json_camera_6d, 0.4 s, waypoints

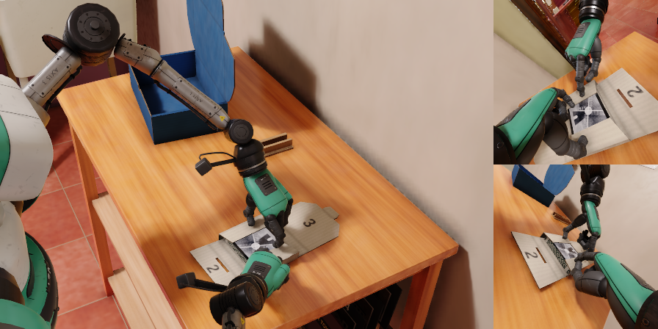R 30 232 1181, 13 52 84, 35 -82 46, 0, tips 32 78 95, 29 107 122, 5 40 64, -10 38 59, -22 37 54. L 35 143 1261, -2 77 64, -64 -50 58, 41, tips 15 -8 117, 15 -85 118, 6 -44 74, -10 -40 66, -22 -39 59. Camera 924, 0 -78 -62
{"right": {"position": [0.030, 0.232, 1.181], "rotation": [-0.927, -0.237, 0.290, 0.351, -0.818, 0.456], "gripper": 0.000, "thumb": [0.032, 0.078, 0.095], "index": [0.029, 0.107, 0.122], "middle": [0.005, 0.040, 0.064], "ring": [-0.010, 0.038, 0.059], "little": [-0.022, 0.037, 0.054]}, "left": {"position": [0.035, 0.143, 1.261], "rotation": [-0.768, 0.397, -0.502, -0.640, -0.500, 0.584], "gripper": 0.041, "thumb": [0.015, -0.008, 0.117], "index": [0.015, -0.085, 0.118], "middle": [0.006, -0.044, 0.074], "ring": [-0.010, -0.040, 0.066], "little": [-0.022, -0.039, 0.059]}}

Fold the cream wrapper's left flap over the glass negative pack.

{"right": {"position": [0.030, 0.233, 1.182], "rotation": [-0.928, -0.234, 0.289, 0.349, -0.816, 0.461], "gripper": 0.000, "thumb": [0.033, 0.078, 0.094], "index": [0.030, 0.105, 0.122], "middle": [0.005, 0.040, 0.064], "ring": [-0.010, 0.038, 0.058], "little": [-0.022, 0.037, 0.054]}, "left": {"position": [0.036, 0.143, 1.261], "rotation": [-0.768, 0.397, -0.502, -0.640, -0.497, 0.586], "gripper": 0.045, "thumb": [0.014, -0.007, 0.117], "index": [0.015, -0.088, 0.119], "middle": [0.006, -0.044, 0.075], "ring": [-0.010, -0.040, 0.065], "little": [-0.021, -0.039, 0.059]}}
